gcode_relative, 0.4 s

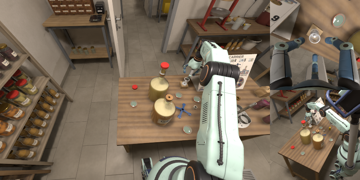R 629 -272 149, -1 0 -100, 0 100 0, 64, tips 0 -40 146, 35 20 147, -35 20 147. Base. Camera 45 205 773, 59 -4 -81, -6 -100 0

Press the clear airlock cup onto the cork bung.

G91 G1 X-2.9 Y-2.6 Z-44.7 A0.0 B-0.5 C0.0 S57.2
M100 (thumb) 0.0 6.1 0.0
M100 (index) -6.1 -3.0 0.1
M100 (middle) 5.0 -2.9 0.1
